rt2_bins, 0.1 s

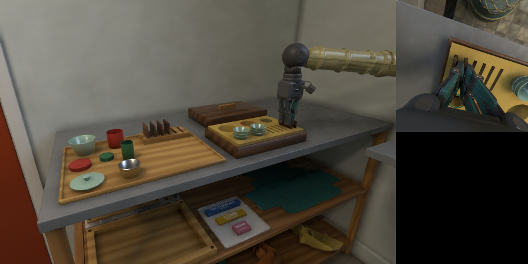R 409 -542 77, 0 0 -100, 63 77 0, 5. Camera 380 364 349, 38 -86 -36, -92 -40 -1

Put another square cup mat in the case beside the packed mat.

0 128 128 128 128 128 128 208
